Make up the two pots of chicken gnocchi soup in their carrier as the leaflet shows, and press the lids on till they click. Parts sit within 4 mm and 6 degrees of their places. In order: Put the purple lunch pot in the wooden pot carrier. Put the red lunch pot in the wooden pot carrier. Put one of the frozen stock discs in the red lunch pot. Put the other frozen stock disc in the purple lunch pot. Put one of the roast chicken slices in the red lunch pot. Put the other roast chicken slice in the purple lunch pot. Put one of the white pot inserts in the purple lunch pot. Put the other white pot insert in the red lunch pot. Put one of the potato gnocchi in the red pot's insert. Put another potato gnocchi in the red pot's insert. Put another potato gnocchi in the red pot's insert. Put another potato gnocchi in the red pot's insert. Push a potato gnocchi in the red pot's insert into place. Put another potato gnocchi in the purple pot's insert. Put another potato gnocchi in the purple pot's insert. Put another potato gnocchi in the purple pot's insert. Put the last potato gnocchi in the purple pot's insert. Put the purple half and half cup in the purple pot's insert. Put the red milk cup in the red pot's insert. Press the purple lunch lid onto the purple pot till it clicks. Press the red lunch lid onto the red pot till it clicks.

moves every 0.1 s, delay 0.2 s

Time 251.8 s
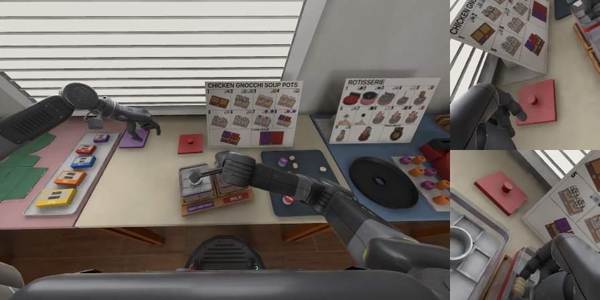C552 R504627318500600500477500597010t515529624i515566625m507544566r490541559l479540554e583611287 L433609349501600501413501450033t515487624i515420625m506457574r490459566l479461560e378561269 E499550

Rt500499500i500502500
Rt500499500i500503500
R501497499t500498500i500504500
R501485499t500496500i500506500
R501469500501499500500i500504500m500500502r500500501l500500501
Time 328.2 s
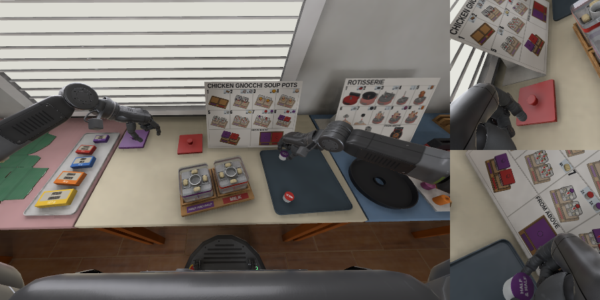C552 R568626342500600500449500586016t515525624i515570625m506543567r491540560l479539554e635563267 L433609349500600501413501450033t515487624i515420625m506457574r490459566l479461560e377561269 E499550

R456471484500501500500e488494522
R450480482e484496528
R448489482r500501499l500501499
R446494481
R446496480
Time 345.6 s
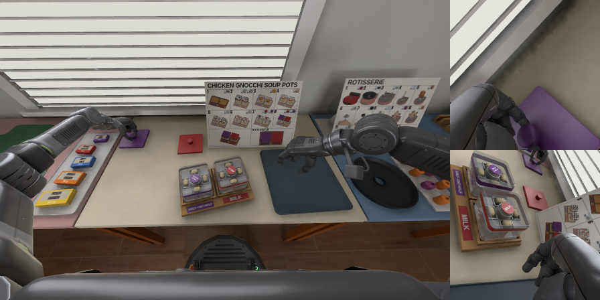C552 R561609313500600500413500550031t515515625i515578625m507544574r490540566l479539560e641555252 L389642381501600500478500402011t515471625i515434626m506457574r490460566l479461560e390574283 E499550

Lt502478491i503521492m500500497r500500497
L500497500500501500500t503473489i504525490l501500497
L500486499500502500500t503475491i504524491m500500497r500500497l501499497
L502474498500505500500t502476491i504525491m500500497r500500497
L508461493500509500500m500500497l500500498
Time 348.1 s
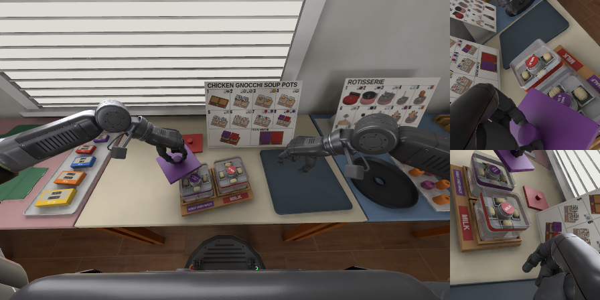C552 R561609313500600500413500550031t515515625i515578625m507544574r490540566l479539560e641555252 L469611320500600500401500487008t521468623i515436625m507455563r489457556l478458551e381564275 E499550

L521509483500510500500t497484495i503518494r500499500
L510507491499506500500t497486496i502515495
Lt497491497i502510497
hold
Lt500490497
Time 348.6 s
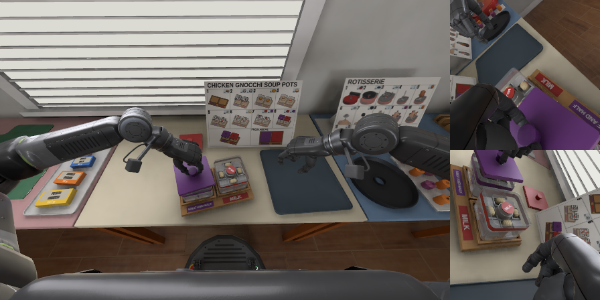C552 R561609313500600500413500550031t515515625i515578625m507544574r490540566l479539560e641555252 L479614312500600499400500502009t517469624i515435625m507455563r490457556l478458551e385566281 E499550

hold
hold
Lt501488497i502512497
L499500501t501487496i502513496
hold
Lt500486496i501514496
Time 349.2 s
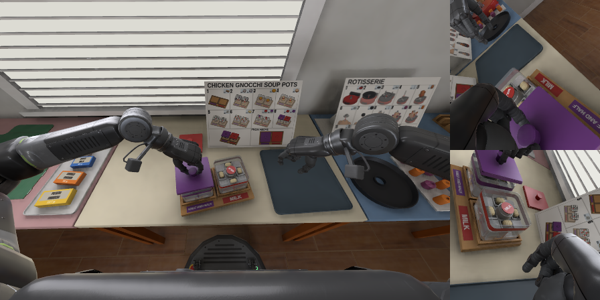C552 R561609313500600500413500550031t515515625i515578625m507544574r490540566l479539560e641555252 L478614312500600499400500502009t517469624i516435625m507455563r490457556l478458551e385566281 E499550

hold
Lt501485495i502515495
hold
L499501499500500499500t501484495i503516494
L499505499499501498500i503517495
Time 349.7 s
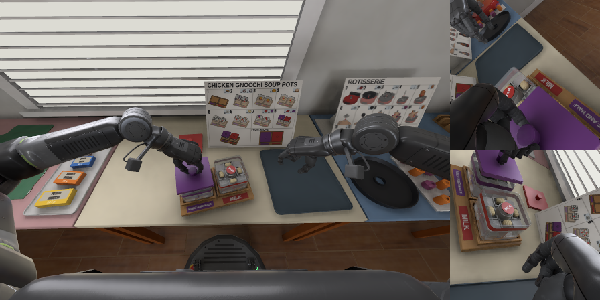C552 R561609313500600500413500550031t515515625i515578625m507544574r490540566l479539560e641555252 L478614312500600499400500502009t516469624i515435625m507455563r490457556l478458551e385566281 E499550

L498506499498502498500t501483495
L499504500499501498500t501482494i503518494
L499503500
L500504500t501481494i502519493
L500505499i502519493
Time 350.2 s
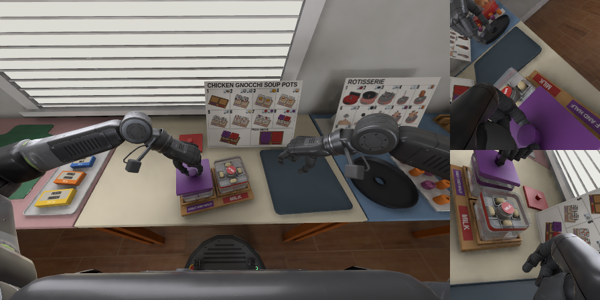C552 R561609313500600500413500550031t515515625i515578625m507544574r490540566l479539560e641555252 L478616312503600498400503503009t516469624i516436625m507455563r490457556l478458551e385568280 E499550

L500505499i503520493
L499504500t502480493
Lt502479493
Li503521492
Lt502478492
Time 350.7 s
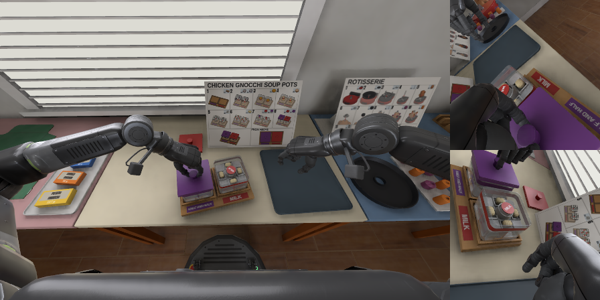C552 R561609313500600500413500550031t515515625i515578625m507544574r490540566l479539560e641555252 L478619312503600498400503503009t516469624i516436625m507455563r490457556l478458551e385569280 E499550

Li503522491
Lt502477492i504523491
L500503500t502476491
L500506500i503524490
L500509499t501475491i502525490
L499512499
L499512499
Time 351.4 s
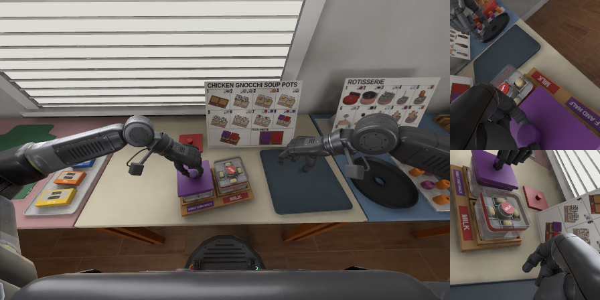C552 R561609313500600500413500550031t515515625i515578625m507544574r490540566l479539560e641555253 L478620313503600498400503503008t516469624i516436625m507455563r490457556l478458551e385569280 E499550

L500511498
L500506497499501500500
L500501498
L500497499
L500494499t502476490i495522490
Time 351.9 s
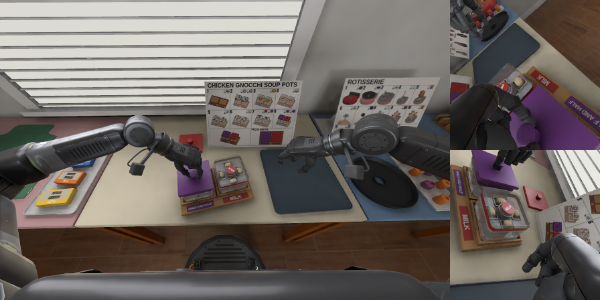C552 R561609313500600500413500550031t515515625i515578625m507544574r490540566l479539560e641555253 L478620312502600498400502503006t516468623i524438625m507455563r490457556l478458551e385569280 E499550

L500493499
hold
hold
Lt508476491i504524490
hold
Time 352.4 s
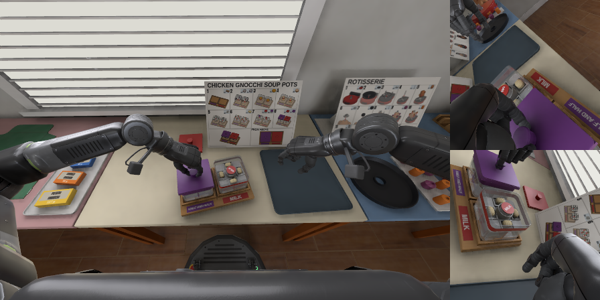C552 R561609313500600500413500550031t515515625i515578625m507544574r490540566l479539560e641555252 L478618312503600497400503504007t511468623i515437624m507455562r490457556l478458551e385569280 E499550

L500500501
L500503501
L500504500
Lt506475490
hold
hold
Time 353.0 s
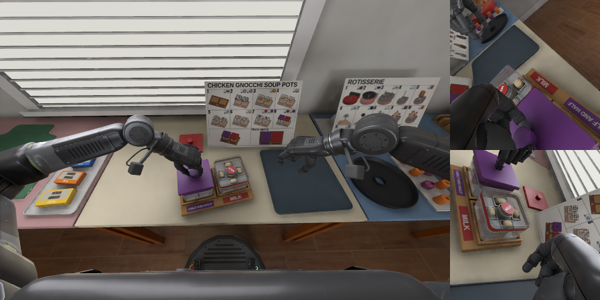C552 R561609313500600500413500550031t515515625i515578625m507544574r490540566l479539560e641555253 L478619312503600497400503504007t511468623i515437624m507455562r490457556l478458551e386569280 E499550

Lt503487496i502512496
Lt500500501i499500500
Lt500501500i500499500
Lt500501500i500498500
Lt500501499i500499499
Lt499502500i500498500
Lt499508500i499493500m500501504r500502503l500501503
L499500500500501500500t501509501i500491501m500502507r500501503
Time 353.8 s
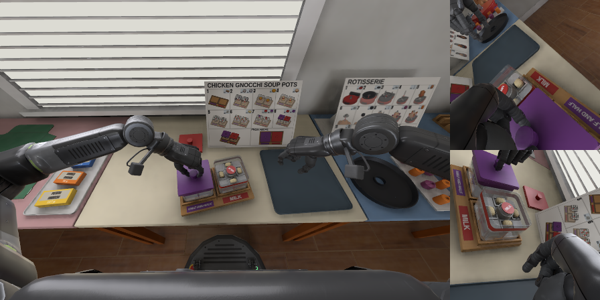C552 R561609313500600500413500550031t515515625i515578625m507544574r490540566l479539560e641555252 L478619312503600497400503504012t513471623i516434624m507455562r490457556l478458551e385569280 E499550

Lt502509501i499494501m500501508r500502506l501502506
Lt503507501i500499501m500500507l500501504
Li500502500l500500503
Lt501494501i500505500m500500503r500501504l501501503
L500499500t501488500i500510500
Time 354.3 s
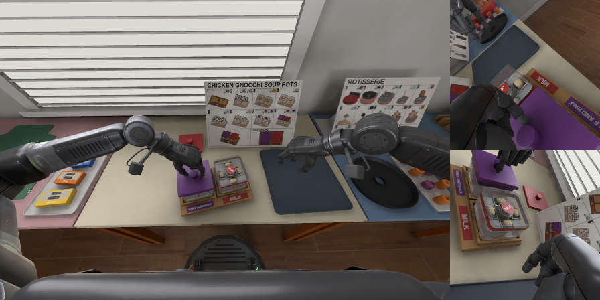C552 R561609313500600500413500550031t515515625i515578625m507544574r490540566l479539560e641555252 L478619312503600498400503504023t514480624i515427626m507456572r490459562l478460557e385569280 E499550

Lt501487500i501512500
Lt500495499i500505499l500500501
Lt500492497i501509497m500500499l500499500
Lt502482493i503519493m500500497r500500497l500499498
L500498500t503472489i505527489l501500497
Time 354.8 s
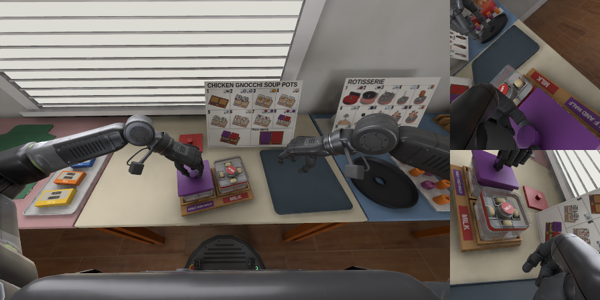C552 R561609313500600500413500550031t515515625i515578625m507544574r490540566l479539560e641555252 L478619312503600497400503504011t515472625i515435626m507456574r490460565l479461559e386569280 E499550

L500496500t503474490m500500497l501500497
L500494500m500500497r500500497l501499498
L499493500m500500497l501499498
L499494500m500500497r500500497l500500498
Lm500500497r500499497l500500498
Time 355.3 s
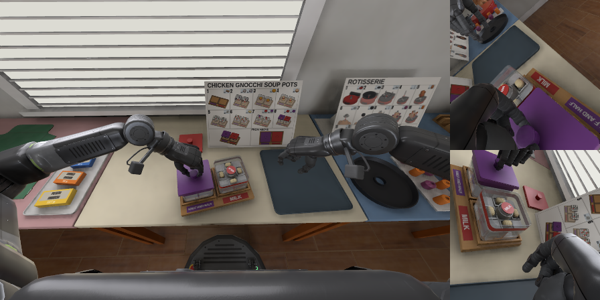C552 R561609313500600500413500550031t515515625i515578625m507544574r490540566l479539560e641555252 L479618312503600497400503504008t515469623i515436625m507456569r490460562l479460556e386569280 E499550

L500497499
Lm500500497r500499497l500499498
hold
hold
L500501499m500499498r500499499l500499499
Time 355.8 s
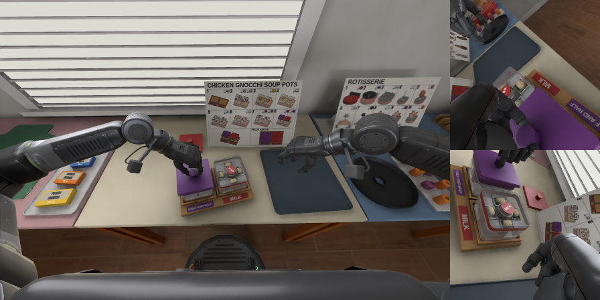C552 R561609313500600500413500550031t515515625i515578625m507544574r490540566l479539560e641555252 L478617312503600497400503504008t515469623i516436625m507456565r490459558l478460553e386569280 E499550

L500504499
L500504499
L500503499r500499499l500500499
hold
hold
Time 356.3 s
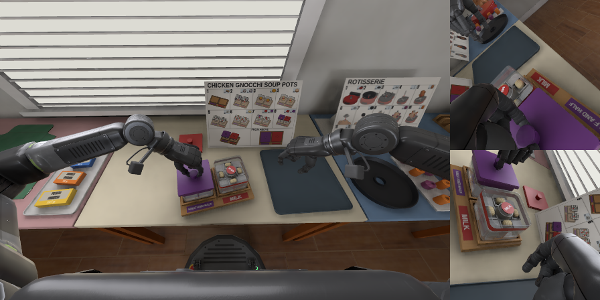C552 R561609313500600500413500550031t515515625i515578625m507544574r490540566l479539560e641555252 L479619312503600497400503504008t515469623i516436625m507455563r490458556l478458551e386569280 E499550

hold
L500500499t501487496i502514496
Lt499500500i500501500
Lt500501500i500499500
Lt500501500i500498500
Lt500501500i500498500
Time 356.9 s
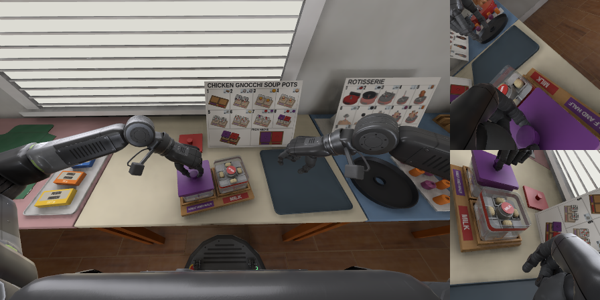C552 R561609313500600500413500550031t515515625i515578625m507544574r490540566l479539560e641555252 L479619312503600497400503504010t515471624i515436625m507455563r490458556l478459551e386570280 E499550

L500498501t500502500i500497500
L500488506t500510500i500492500m500501504r500501504l501502502e501492504
L500478515501498500500t501512500i500492500m500501506l501502505
L501483532t500510500r500502507l500501504
L502496548500497501500t500503500m499500506l500501503
L500507556500497501500m499500506r500500504l500500502
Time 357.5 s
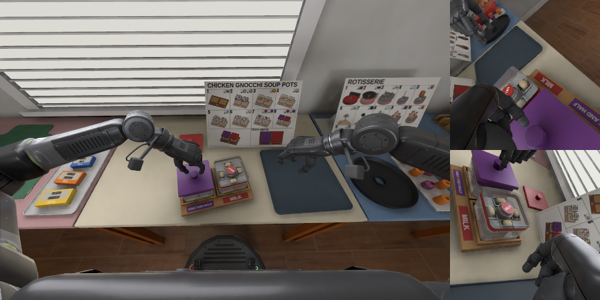C552 R561609313500600500413500550031t515515625i515578625m507544574r490540566l479539560e641555252 L479614316503600498400503503025t515481624i515427625m507456567r490459559l479461554e388567283 E499550

L498512557501497501500t500498500r500500502e523504522
L492514556501497501500r500500502l501500502
L486514554502497501500m500500501r500500502
L479515552502497500500l500500502
L474516550502497501500l500500502
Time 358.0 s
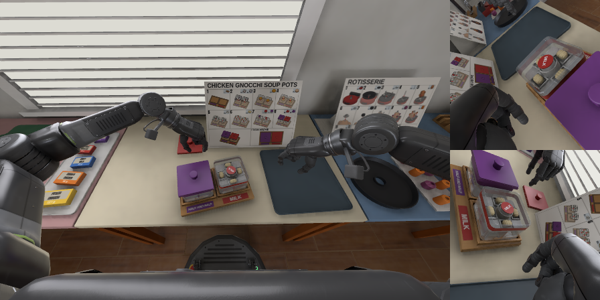C552 R561609313500600500413500550031t515515625i515578625m507544574r490540566l479539560e641555252 L477619344501600498400501498026t515482624i515425625m506456574r490460565l479461557e399570294 E499550

L472517546501497501500
L473518541501497501500e523503514
L479520529
L486518519502498501500
L493513508
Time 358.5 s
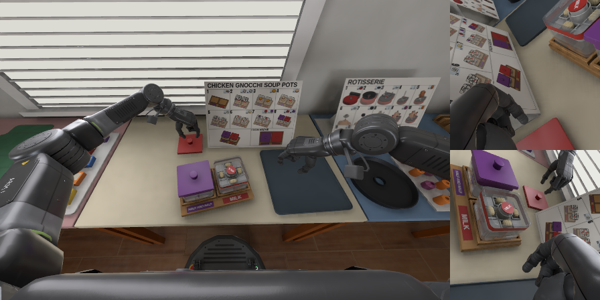C552 R561609313500600500413500550031t515515625i515578625m507544574r490540566l479539560e641555252 L465628368501600499400501493026t515482624i515425625m506457574r490459566l479461559e411573301 E499550

hold
hold
hold
hold
L499511499499500500500
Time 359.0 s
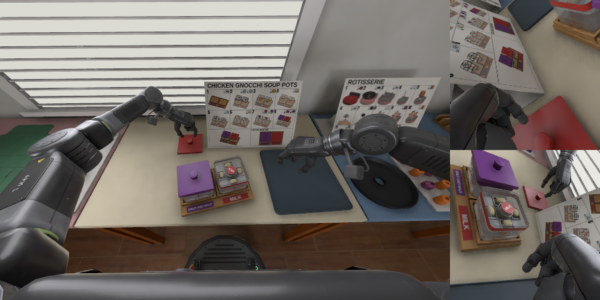C552 R561609313500600500413500550031t515515625i515578625m507544574r490540566l479539560e641555252 L463632372500600501400500492026t515482624i515425625m506457574r490459566l479461559e413574301 E499550

L499522499
L500525499
L500518500
L499510499
hold
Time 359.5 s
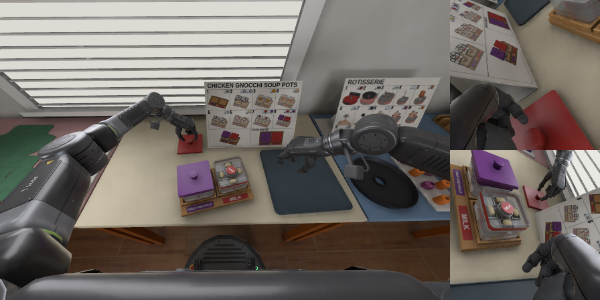C552 R561609313500600500413500550031t515515625i515578625m507544574r490540566l479539560e641555252 L463641372500600499400500492026t515482624i515425625m506457574r490459566l479461559e416579302 E499550

hold
L500499499
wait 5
Lt500495500i500505500
Lt500490500i500511500
L500498498500501500500t500489500i500511500
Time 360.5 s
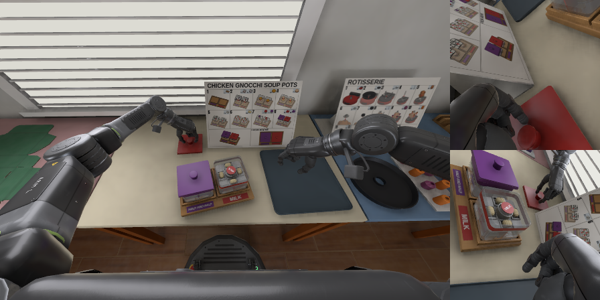C552 R561609313500600500413500550031t515515625i515578625m507544574r490540566l479539560e641555252 L463642372500600500400500492026t515482624i515425625m506457574r490459566l479461559e416579302 E499550

Lt499490500i500512500
Lt500491500i500505500
Lt500497499i500506498
Lt502487496i503516494m500500497r500500498l500500498
L499497500t503477491i505526489r500500497l501500497
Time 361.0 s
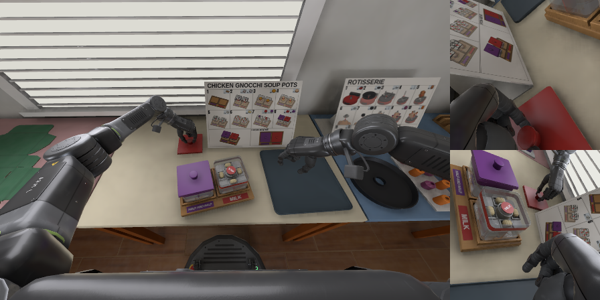C552 R561609313500600500413500550031t515515625i515578625m507544574r490540566l479539560e641555252 L463642372500600499400500493011t515472625i515435626m506457574r490459566l479461559e416579302 E499550

L499488499500499500500t503474490i505525489m500500497
L500475498500498500500t503474490i503526489m500500497r500500497l501499497
L500461494500498500500i498527488m500500497r500500497e481481496
L501454487500498500500t506476491m500500497l500500498e475477493
L504455475500497500500i505526489m500500497r500500497l500500498
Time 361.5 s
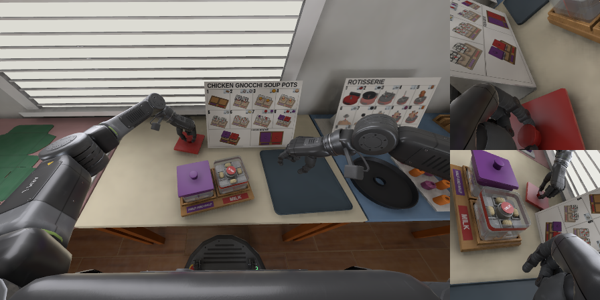C552 R561609313500600500413500550031t515515625i515578625m507544574r490540566l479539560e641555252 L463636371500600500400500491008t513470623i516438625m506456570r490459562l479460556e412575301 E499550

L507461464500497500500
L511471456500497500500m500500497r499499497l500499498
L516479452499497499500
L524483453499498499500m500500497r500499498l500499498e481491485
L531483457499498499500e490489493
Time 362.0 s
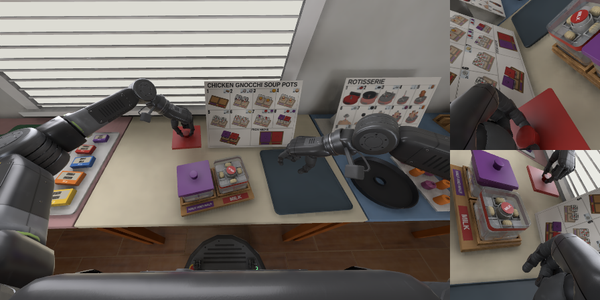C552 R561609313500600500413500550031t515515625i515578625m507544574r490540566l479539560e641555252 L467617355499600500401499486008t516470623i515438625m506456565r490459558l479460553e396567292 E499550

L538482462499498500500
L541482466499497500500m500499499r499499499l500499499
L544482470500497500500
L546483472500497500500
L547487473500497499500
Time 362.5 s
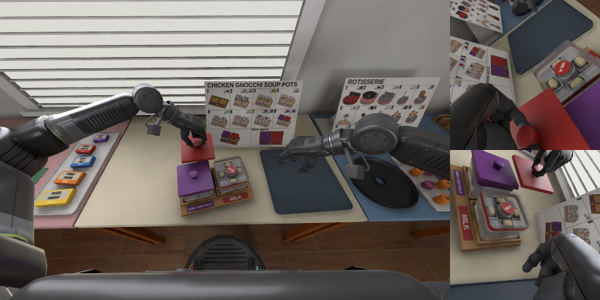C552 R561609313500600500413500550031t515515625i515578625m507544574r490540566l479539560e641555252 L484608335500600499402499481008t516470623i515438625m506456563r490458556l478458551e396562293 E499550

L547493473499497499500e526493520
L541506476
L534518480500498500500
L520525487500498500500
L509523494500498499500
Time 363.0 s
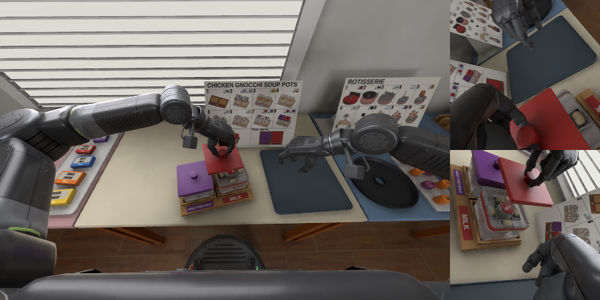C552 R561609313500600500413500550031t515515625i515578625m507544574r490540566l479539560e641555252 L507606322500600499403499477009t516470624i515438625m506455563r490458556l478458551e409561302 E499550

L501515498
L499505499
hold
hold
hold
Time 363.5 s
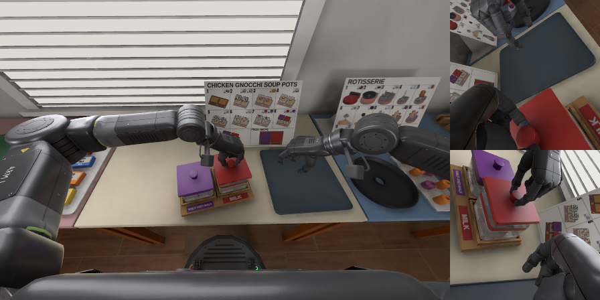C552 R561609313500600500413500550031t515515625i515578625m507544574r490540566l479539560e641555252 L512614320500600499403500475009t516470624i515438625m506455563r490458556l478458551e411565303 E499550

hold
L498499500
hold
L498499500
hold
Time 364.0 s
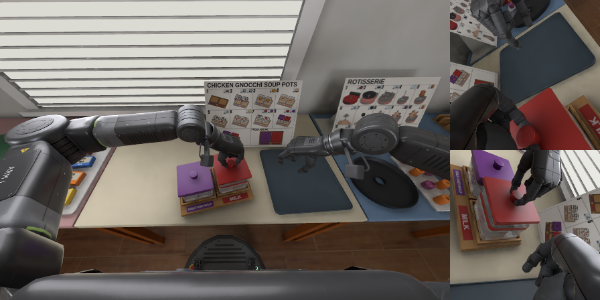C552 R561609313500600500413500550031t515515625i515578625m507544574r490540566l479539560e641555252 L511614320500600499403500475009t516470624i515438625m506455563r490458556l478458551e411565303 E499550

hold
L499502500498501498500
L498505500496501496500
L498505499
hold
L500502499
L500504499
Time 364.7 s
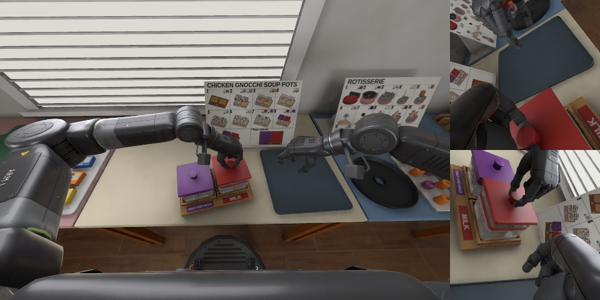C552 R561609313500600500413500550031t515515625i515578625m507544574r490540566l479539560e641555252 L511616320504600495403502476009t516470624i515438625m506455563r490458556l478458551e409568301 E499550

L499506499
L498505500t502475491i505527489r500499500
L498503500
hold
hold
